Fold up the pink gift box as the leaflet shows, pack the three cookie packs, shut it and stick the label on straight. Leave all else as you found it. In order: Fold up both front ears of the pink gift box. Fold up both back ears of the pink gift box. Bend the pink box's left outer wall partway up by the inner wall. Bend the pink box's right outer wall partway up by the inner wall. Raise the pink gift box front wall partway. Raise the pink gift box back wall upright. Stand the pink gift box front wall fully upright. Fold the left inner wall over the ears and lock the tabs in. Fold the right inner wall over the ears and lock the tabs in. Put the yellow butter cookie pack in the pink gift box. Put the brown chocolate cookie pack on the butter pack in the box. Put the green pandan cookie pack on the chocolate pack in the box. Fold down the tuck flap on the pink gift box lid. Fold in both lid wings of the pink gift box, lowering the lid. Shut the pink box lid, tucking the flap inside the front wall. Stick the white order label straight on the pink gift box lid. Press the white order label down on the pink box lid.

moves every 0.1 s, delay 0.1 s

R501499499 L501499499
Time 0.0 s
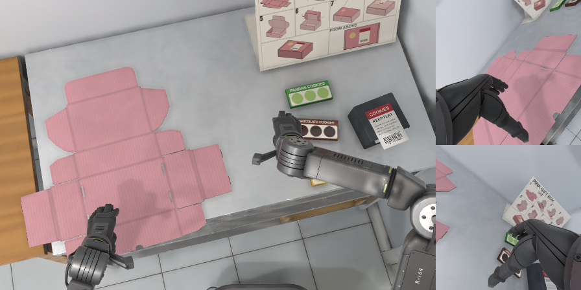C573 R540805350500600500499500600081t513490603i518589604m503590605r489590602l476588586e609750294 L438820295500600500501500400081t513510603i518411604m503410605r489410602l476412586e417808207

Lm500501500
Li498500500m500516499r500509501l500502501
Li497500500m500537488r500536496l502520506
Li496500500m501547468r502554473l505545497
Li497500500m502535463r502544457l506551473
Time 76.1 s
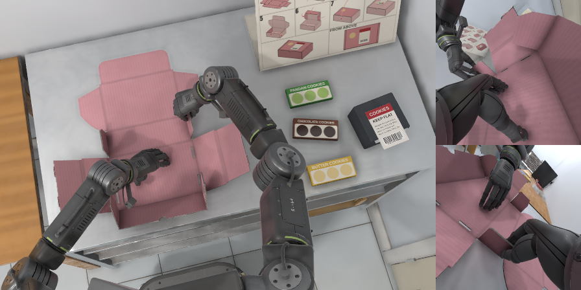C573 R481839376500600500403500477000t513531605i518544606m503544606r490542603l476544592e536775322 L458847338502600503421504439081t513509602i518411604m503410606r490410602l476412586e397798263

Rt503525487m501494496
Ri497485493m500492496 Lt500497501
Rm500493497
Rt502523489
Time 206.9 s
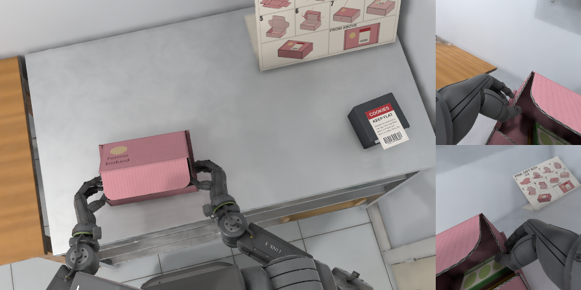C573 R487823334420542543546497589023t518519604i514555605m501553606r491548601l477558592e570784255 L430821323556540573578506437021t519477605i520440607m503447605r490454601l477446592e397783212

R509490485500501499500t496502500i503502500m501503499r499507500l500501500e502497475 L497490483499499500500t495499500i498504499m501498500r500493501l500497500e506495479
R516490488496502496500t498498500i502504500m501506500r500506500l499504500e511492486 L489489484495499503500t497502500i499500499m501497500r500493500l500495500
R523491493492504491500t499498500i502505500m501506500r500506500e522487500 L481490486489498505500t498504500i500497499m500495500r500492500l500493500
R528491497489504488500i501504500m502505500e528482511 L474491488484498507500i500495500m500494500
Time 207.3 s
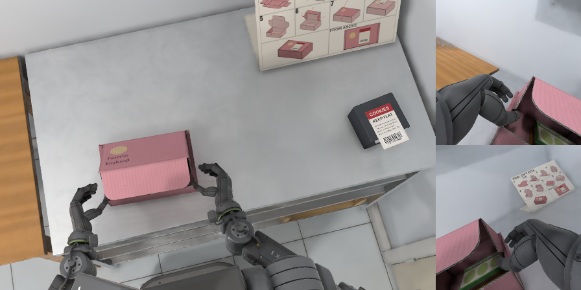C573 R492820329422545543547498588033t513516604i517561605m502561605r490562602l477564592e571783248 L427818317554543572578505438030t513482604i518439605m503440605r490440602l477438592e397781205

R529493500489503487500l500502500e529481517 L474492489483499508500
R524495507490498485500t500494500i500506500m501506500r500506500l500507500 L481486492489504511500
R518497515491493483500t500488500i500512500m500511500r500511500l500511499 L489479496496509513500
R513499521492490481500t500485500i500515500m500515500r500514500l500513497 L495473499502513513500
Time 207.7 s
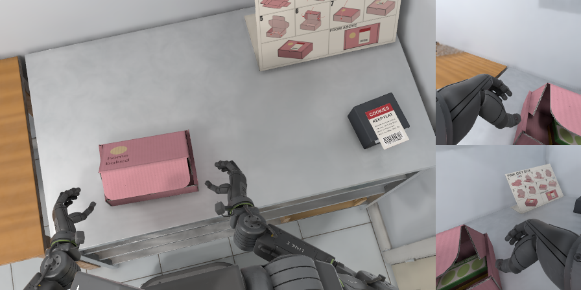C573 R501819330431562537548501588043t513512604i517567605m503568605r490568602l476571592e581777253 L419815313549560563577503437038t513486604i518435605m503435605r490435602l477433592e381771209

R512499524493488481500r500511500 L497472501504514513500
R511500524493488481500 L498471501504514513500
R511499524492488481500 L499472502504515514500
R511499523492488481500 L505475503505515514500
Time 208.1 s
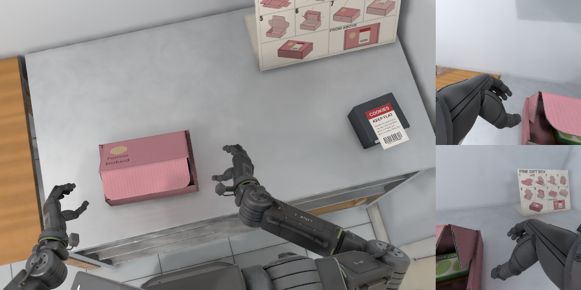C573 R505819337442578524537499593069t513499605i518580605m503580605r490581602l477580590e586771268 L418806314549565558566515427038t513486604i518435605m503435605r490435602l477433592e372762211

R511499523492487481500 L513479505505515513500
R511500524493487481500 L519481506505514513500
R510499523493487482500 L521483507504514513500
R505499520497485485500 L521483507504514513500
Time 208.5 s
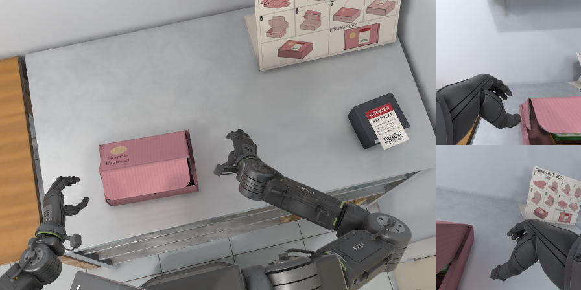C573 R509820346462592508521501598070t513498604i517580605m503581605r490581602l477580590e586766281 L422798316547571552546531417038t513486604i518435605m503435605r490435602l477433592e367757215

R499499515500483490500 L521483506504515513500
R495499512503481493500 L521483506505515513500
R493498511504480494500 L523483507505515514500
R493499511504479494500 L534487512504514513500e504510532
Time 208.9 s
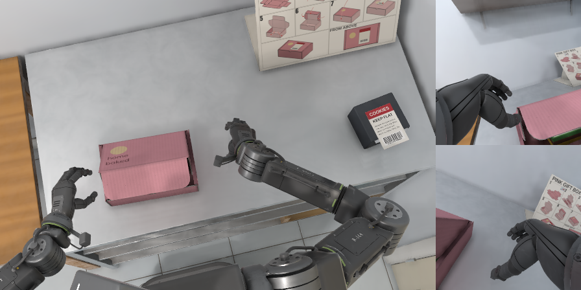C573 R509820352473596501500499600070t513498604i518580605m503581605r490581602l477580590e585763289 L429792318544576548525541412038t513486604i518435605m503435605r490435602l477433592e365756222

R493499511504479495500 L547491517504514513500e513521543
R493500511504479495500 L556494521504515513500
R493500511504480495500 L559495522504515514500
R493499511504480495500 L560495522504515514500
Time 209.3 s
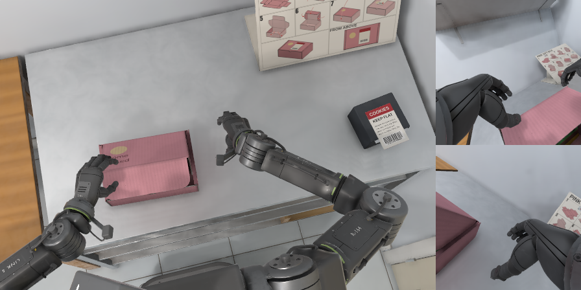C573 R507820356480598499475496597070t513498604i517580605m503581605r490581602l477580590e584760293 L445790325539581545502548412038t513486604i518435605m503435605r490435602l477433592e368762235

R493498511504480495500 L557495520504514513500
R493499510504480495500e495488518 L540496514503510509500
R493499510504480494500
R492499510504479494500 L505498501
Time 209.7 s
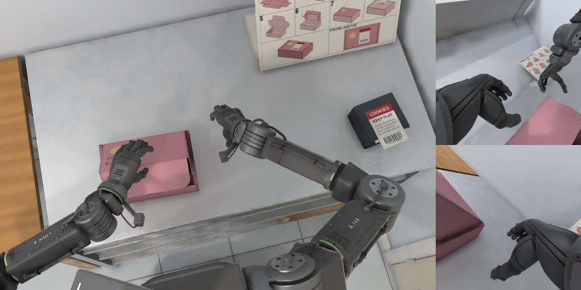C573 R505820360486599500452494587070t513498604i517580605m503581605r490581602l477580590e582757299 L462788331533584543483550415038t513486604i518435605m503435605r490435602l477433592e378770253

R492498509504479494500
R492499510504479495500
R493499510504480495500
R493499511504480494500
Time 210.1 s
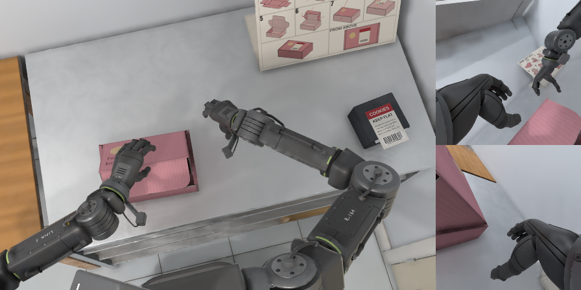C573 R502820364493600502431494572070t513498604i517580605m503581605r490581602l477580590e580753305 L463788332533584543482550415038t513486604i518435605m503435605r490435602l477433592e379770254

R492499510504480495500
R487499509506480497500
R483500507508480499500
R480501505509480501500
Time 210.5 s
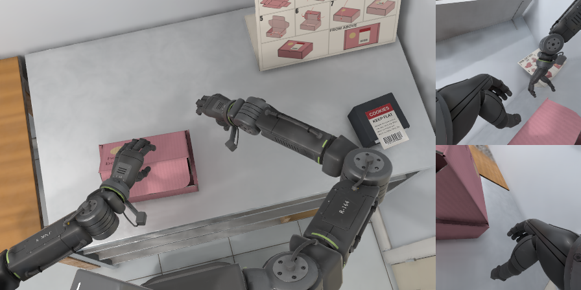C573 R499820368497600507415494553070t513498604i517580605m503581605r490581602l477580590e576750311 L463788332533584543482550415038t513486604i518435605m503435605r490435602l477433592e379770254

R480502504509481502500
R479502504509481502500
R479502505509481502500 L500500499
R479502505509481502500
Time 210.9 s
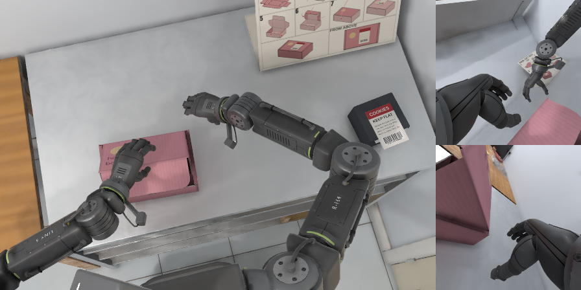C573 R491821370492598516406488531070t513498604i517580605m503581605r490581602l477580590e571751314 L463788332534584543482550415038t513486604i518435605m503435605r490435602l477433592e379770254

R479502504509480503500
R480503504509480502500
R479504503508481502500
R473508500507484501500
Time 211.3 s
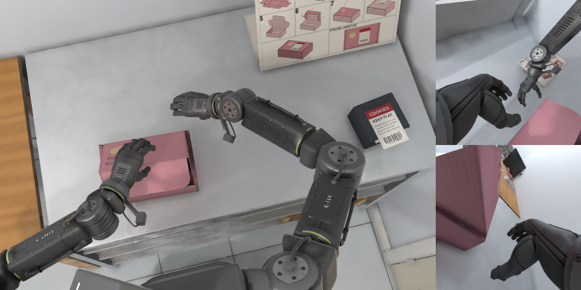C573 R484822372485596523402483506070t513498604i517580605m503581605r490581602l477580590e564755315 L463788332534584543482550415038t513486604i518435605m503435605r490435602l477433592e379770254

R466514496506487500500
R461519493505489499500
R462519493504490499500e461512505
R473513494
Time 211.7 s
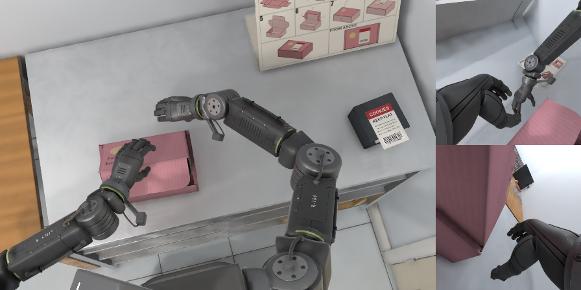C573 R472827371481594526402483489070t513498604i517580605m503581605r490581602l477580590e553760316 L463788332533584542482550415038t513486604i518435605m503435605r490435602l477433592e379770254

hold
hold
hold
hold
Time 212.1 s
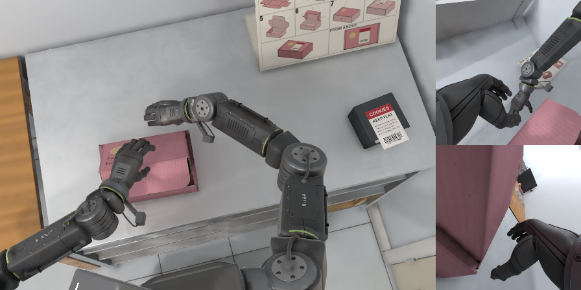C573 R467830370480594527403484485070t513498604i517580605m503581605r490581602l477580590e547762317 L462788332534584543482550415038t513486604i518435605m503435605r490435602l477433592e379770254

hold
hold
R501500500
hold
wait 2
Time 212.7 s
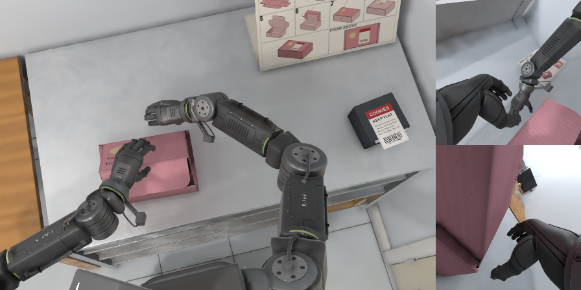C573 R467830371480594527403484485070t513498604i517580605m503581605r490581602l477580590e547762317 L463788332534584543482550415038t513486604i518435605m503435605r490435602l477433592e379770254

R496506493500499501500 L502509493
R493512489500499502500 L503519486501500499500e502507486
R493512487500499502500 L503527482
R497508488 L503528481502500499500
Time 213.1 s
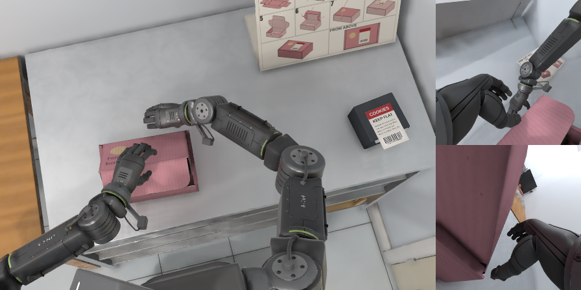C573 R466833369479594527403482484070t513498604i517580605m503581605r490581602l477580590e546764316 L463792329534584543482550415038t513486604i518435605m503435605r490435602l477433592e379771252

R500505489 L502524488502500500500
R502504490 L502519496503500500500
L500516502507500499500
L499516504510500498500
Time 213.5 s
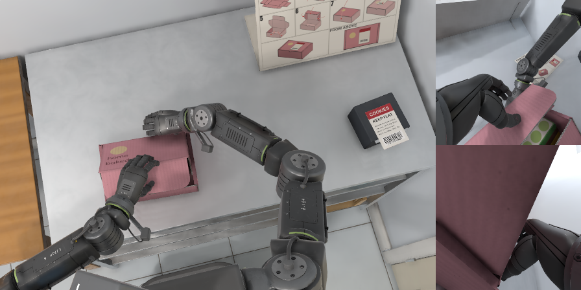C573 R465835365478594527403482484070t513498604i517580605m503581605r490581602l477580590e546766315 L464800326534582545483553417038t513486604i518435605m503435605r490435602l477433592e381775245

L499517502511500497500
L499517501510500497500
L499517500510500498500
Rt500499500 L500517500509500498500e523516475
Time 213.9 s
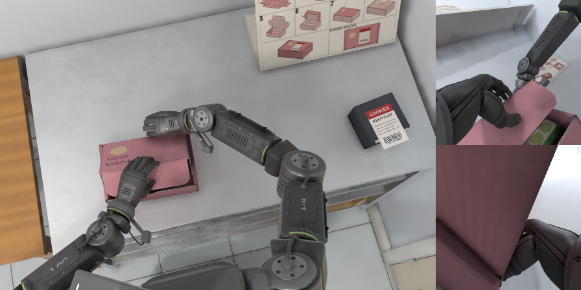C573 R465835365478594527403482484070t512498604i517580605m503581605r490581602l477580590e547766314 L463806327537575555484564424038t513486604i518435605m503435605r490435602l477433592e386780238

L500515502509500498500e528516475
L499514503509499498500t499500501e532517475
Rt501500500 L499510505510499498500t499499501i499502500e536516476
L500511504508500499500e539515477
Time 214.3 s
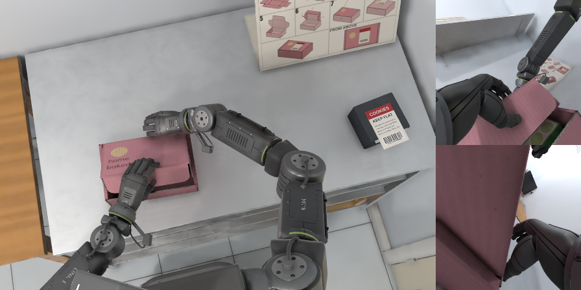C573 R465835365478594526403482484071t512497604i517580605m503581605r490581602l477580590e546766314 L463810328539567563486572432040t513487605i518434606m503435605r490435602l477433592e395785229

Rt502500500 L502512503502500500500t499499500e550515475
Rt502500500 L501514502496500501500e560514473
L501514501493499502500i500502499e564511476
L500514500492499502500t498498499i501503499e561507483
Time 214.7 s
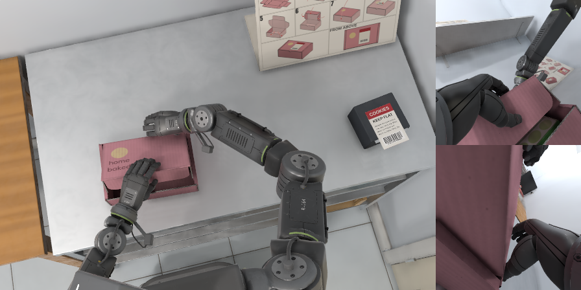C573 R465835365478594526403482484070t512498604i517580605m503581605r490581602l477580590e546766314 L463814329539566564486573433040t513487605i517434606m503435605r490435602l477433592e411790220

L500514500491499502500e553504490
R500500499 L500514500490500502500e545501495
L500513500490500503500i500501500r500502500l500502500
L500512500491500503500t499492499i499503500m500502500r500505500l500505500
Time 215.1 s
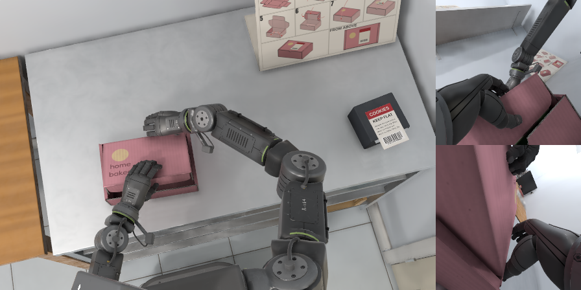C573 R466835365478594526403482484070t512498604i517580605m503581605r490581602l477580590e546766314 L463819329538574556484565426042t514489604i518434605m503434605r490435602l477433592e429792215

L500509500493499502500t500490499
Lr499500500
L499501501r500501500
L499500501500500500500i500502500
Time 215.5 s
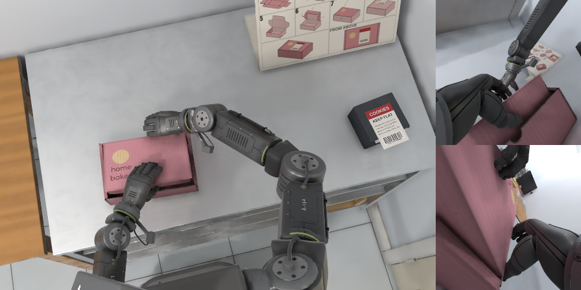C573 R466835365478594526403482484070t512498604i517580605m503581605r490581602l477580590e546766314 L464823328536578551484559421040t514487604i517436605m503434605r489436602l477438592e438792215

Rt502500500 Lt499492499m500503500r500501500
hold
R501498500t502500501i501501501 L499497501
R504492503 L500488498e502500497
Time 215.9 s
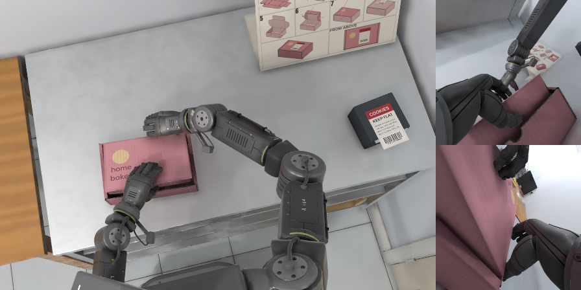C573 R466835365478594526403482484070t513498604i517580605m503581605r490581602l477580590e546766314 L463823328536578551483559421039t514487604i518436605m504434605r490436602l477438592e438792215

R508484508501500501500 L501478495e503498493
R511478511i500501500m500499500 L502470491e503497490
R514475511501502501500t499508500i499497500m500497500r500495500l500497501 L502469490500501500500t499492499i500504500m500503499l500501500e501497491
R524474505499508501500t498499499i500500499r500497500l500498501 L498476494498506504500i500504500r500501500l500502500e491501501
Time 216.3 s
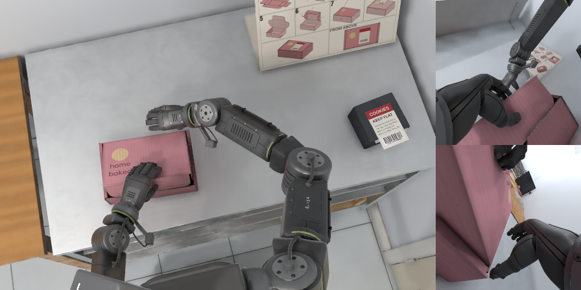C573 R468831368477594527403481484071t514498605i518582606m503581605r490581602l477580590e549764315 L464817327536579551483559421036t514484604i517436605m503436605r489437602l477438592e439791213

R536472499498515503500t499503499i500495499m500493500r500492500l500494502 L493485498495512508500t500494500i500504500m500503500l500501500
R543472494497520504500t499506499i500491499m500488500r500489500l500490501 L489492501493516511500t500502501i500501500m500501501r500502500
R532480494498515504500t500511500i500488500m500488500r500487500l500488500 L491496501495512509500t500497500i500503500m500501500r500503500
R516489496t500511500i500487500m500489500r500490500 Lt500504500i500500501m500502500r500502500l500499500
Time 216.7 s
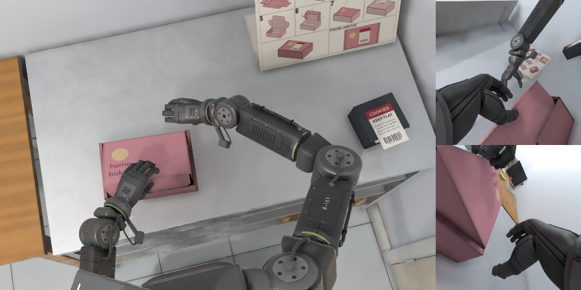C573 R481820369479593529402478501055t513505605i518574605m503570605r490570602l477570592e563757314 L462811326534585541468552421026t513478604i517440605m503439605r489439602l477439592e434792215

Rt500510500i500494500m500495500r500495500 Lt500503500
Rt500503500i500495500m500496500r500497500l500499500
Rt500503500i500496500
Rt500507499i500496500m500498500 Li500500499
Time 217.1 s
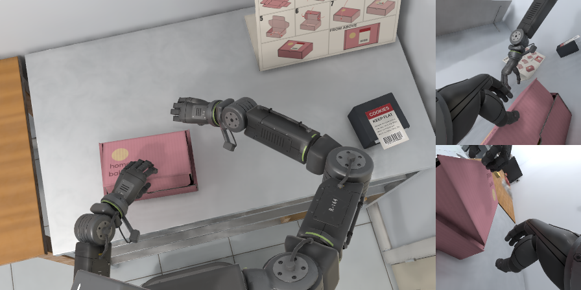C573 R483819368479593529403477505037t513514605i518564605m504562605r490563602l477564591e568755313 L461811326533586539464550421027t513480604i517440606m504441605r489440602l477438592e431792218

R504496498500502500500t501521495i500490498m500494499 L499499499499502501500
R515490496499508501500t500501500i500500501m499500500 L495498500497507505500
R526483495498513503500i500502500m500502500 L492496501495511508500e476502521
R532480494497516503500i500504501 L490496502495514510500e463501527
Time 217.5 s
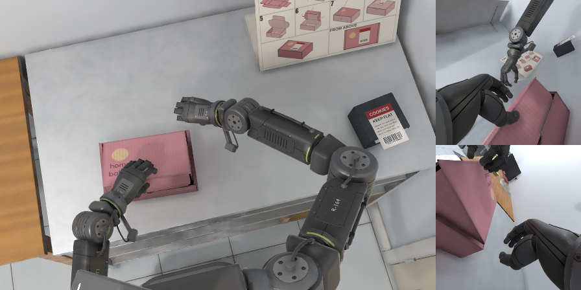C573 R486817368480593530403476510023t513524603i518559605m503559605r490562602l477564591e570754313 L460810326532588536459547422027t513481604i517441605m504441605r489440602l477438592e430793219

R535480492497517504500 L490496502494514510500e458499530
R537482487496519504500 L489496502494515511500e461497531
R539483483496522505500 L491497504493515511500
R541484481497523505500 L496500507493515511500
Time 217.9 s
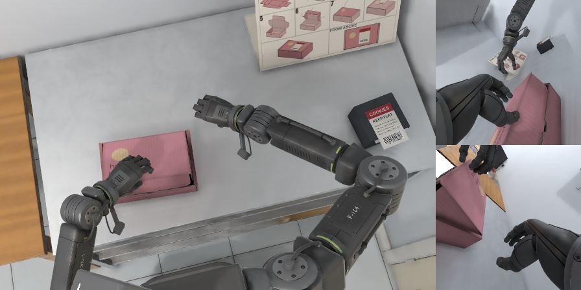C573 R498811365482594530409473532032t513517604i518561605m504562605r490562602l477564591e582749306 L456809326526594524440535428027t513481604i517441605m504441605r489440602l477438592e417793228

R542485481497524505500 L501502510493515511500
R543486481497524505500 L504504512493516511500
R543486482497524505500 L506505514493516511500e485488546
R543486482497523504500 L506505514493516512500t498499500e481484547
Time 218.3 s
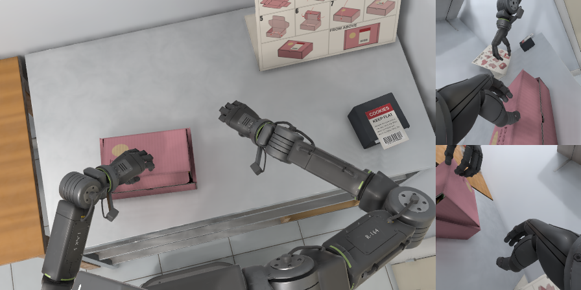C573 R513805359485594531424469557032t513517604i518561605m504562605r490562602l477564591e593749291 L457811329516598511424520438028t514482604i517441605m504441605r489440602l477438592e411791241

R543489482497523504500 L505508511494514510500e480483540
R545497485497523504500 L502517503497509507500t498498500e485489521
R547505487497524505500 L501523496e492496503
R549510489497524505500 L500523493t498497500
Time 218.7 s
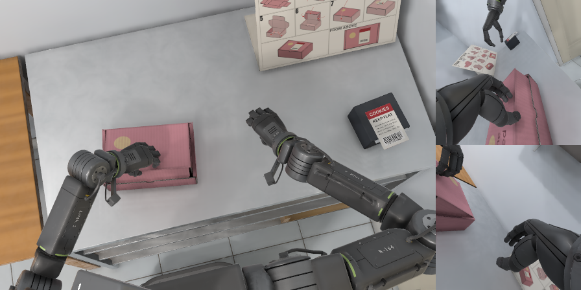C573 R527802354488594531441468574032t513517604i518561605m504562605r490562602l477564591e601744279 L458813333507600504414508449029t514482604i517441605m503441605r489440602l477438592e405786255

R550511489497524504500 L500519493i501500501
R550512490497524504500 L501517494t497497500
R544511491497521504500 L501516495
R529508494498514502500 L500514496
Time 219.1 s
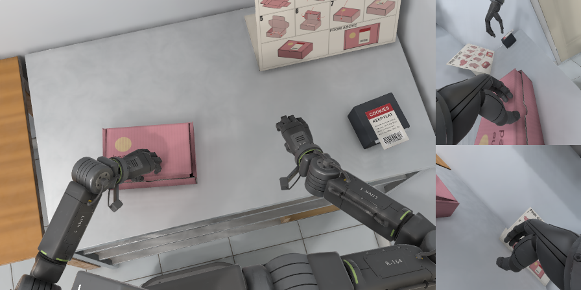C573 R546806351491595530469468590032t513517604i518561605m504562605r490562602l477564591e605741269 L458821331506600504414507450027t513481605i518441605m503441605r489440602l477438592e404786253

R514504496 L500513497t498497500
L500512497
R501500499 L500511498
Lt499498499
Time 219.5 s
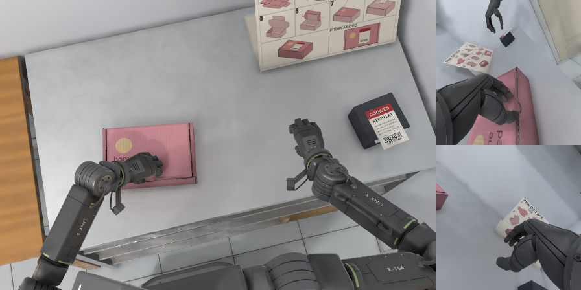C573 R551807350493595530478469592032t513517604i518561605m504562605r490562602l477564591e605741264 L458826330506600504414507450026t512480605i518441606m503441605r489440602l477438592e405787251

L499500499
L499491499
L499482499
L499475499t501501500
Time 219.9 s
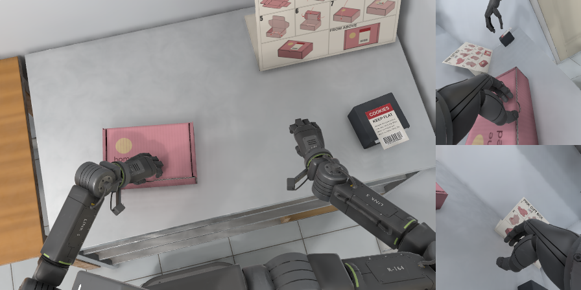C573 R552808350493595530478469593032t513517604i518561605m504562605r490562602l477564591e605741264 L458825330506600504414507450025t511478604i518441606m503441605r489440602l477438592e405787251

L492474500500499500500t501496500i499506499m500504500r500504500l500505500
L474475503499496501500r500505500
L455476506498493502500t501496500i500506500m500504500r500505500l500505500e472487503
L444477508498491503500t501497500i500504500m500504500r500505500l500505500e461480503
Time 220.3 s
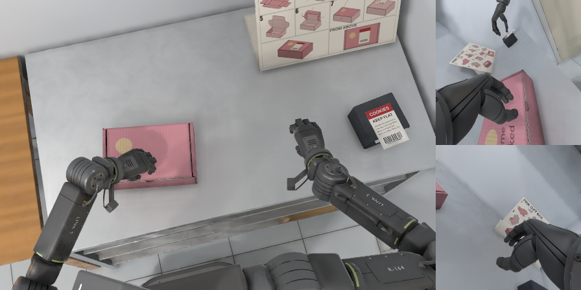C573 R552808350493595530478469593032t513517604i518561605m504562605r490562602l477564591e605741264 L454817330505600503415506448018t512475604i517446605m504444605r489444602l476443592e403786252

L440477509498490503500t500497500i500504500m500504500r500505500l500505500e460478503
L440477509498490503500t500497500i500505500m500505500r500505500l501506500e458473503
L448480507498492503500t500496500i500505500m500505500r500505500l501506500e465475502
L467486504499495502500t500496500i500505500m500505500r500505500l500506500e477483502
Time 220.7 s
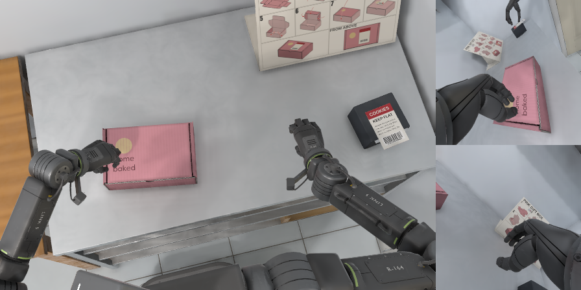C573 R551808350493595530478469593032t513517604i518561605m504562605r490562602l477564591e605741264 L433809334501600501422502438009t512472604i518451605m504449605r489450602l477449592e389779252

Lt500496500i500505500m500505500r500505500l500505500
Lt500496500i500505500m500505500r500505500l500504500
Lt500496500m500505500r500504500
Lt500496500
